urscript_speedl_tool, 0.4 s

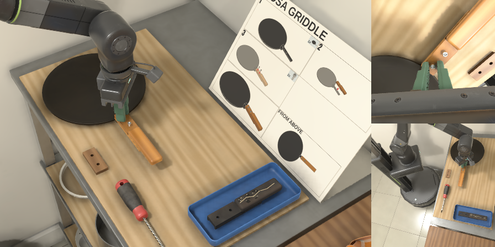R -146 935 904, 0 100 0, -22 0 -97, 14. Camera 996, 0 73 68, 100 0 0

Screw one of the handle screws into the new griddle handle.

speedl(in_tool([0.001, -0.003, -0.001, 0.00, 0.00, -2.06]), a=5)
rq_move(223)
